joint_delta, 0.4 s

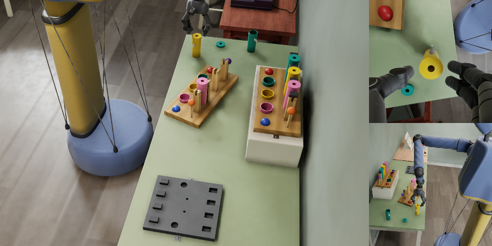R joints 89 10 -114 115 -69 -11 23, 535 80 154, 0 -1 -100, -99 17 -1, 57, tips 0 -40 177, 15 40 179, -15 39 179. Torso joints 874. Base. Camera 998 -1731 1353, -20 68 -70, 96 28 1

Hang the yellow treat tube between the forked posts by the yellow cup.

R491500496492504493503501t500500500i500500500m500500500 B500500500
